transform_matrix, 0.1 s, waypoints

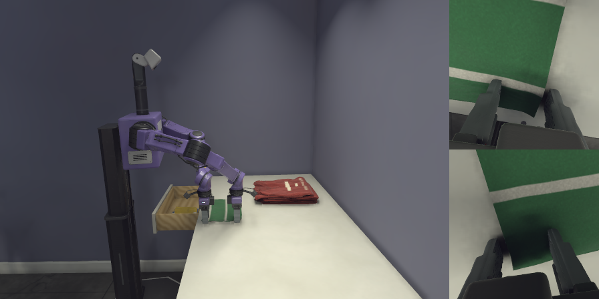R 490 -193 814, 0 3 -100, 15 99 3, 53. L 336 -174 814, 1 4 -100, -15 -99 -4, 50. Base. Camera 282 -1547 1456, 11 97 -21, 99 -12 -3
right matrix: -0.989 0.147 -0.003 0.490 0.147 0.989 0.028 -0.193 0.007 0.028 -1.000 0.814; gripper: 0.053
left matrix: 0.989 -0.150 0.006 0.336 -0.150 -0.988 0.038 -0.174 0.000 -0.038 -0.999 0.814; gripper: 0.050
base: 0.000 0.000 0.000

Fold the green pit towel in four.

right matrix: -0.989 0.146 -0.003 0.491 0.146 0.989 0.028 -0.188 0.007 0.027 -1.000 0.814; gripper: 0.037
left matrix: 0.989 -0.150 0.006 0.337 -0.151 -0.988 0.037 -0.169 0.001 -0.037 -0.999 0.812; gripper: 0.037
